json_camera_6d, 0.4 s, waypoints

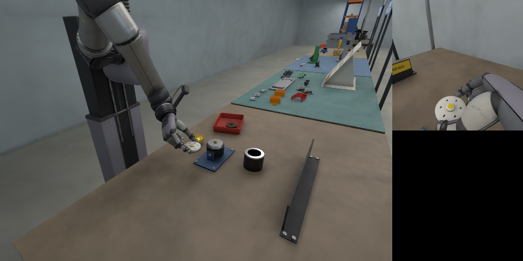R -14 43 583, 73 68 9, -30 43 -85, 30, tips 12 9 104, 12 63 105, 5 38 52, -9 36 46. Base. Camera 396, -2 -89 -46
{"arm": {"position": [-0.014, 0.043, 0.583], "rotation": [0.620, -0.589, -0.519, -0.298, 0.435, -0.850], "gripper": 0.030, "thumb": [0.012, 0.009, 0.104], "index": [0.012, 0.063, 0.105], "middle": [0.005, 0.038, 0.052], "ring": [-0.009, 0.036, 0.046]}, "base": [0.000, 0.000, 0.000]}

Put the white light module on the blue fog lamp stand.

{"arm": {"position": [0.055, 0.015, 0.645], "rotation": [0.607, -0.576, -0.548, -0.338, 0.436, -0.834], "gripper": 0.014, "thumb": [0.013, 0.024, 0.103], "index": [0.014, 0.050, 0.103], "middle": [0.005, 0.037, 0.053], "ring": [-0.008, 0.035, 0.047]}, "base": [0.000, 0.000, 0.000]}
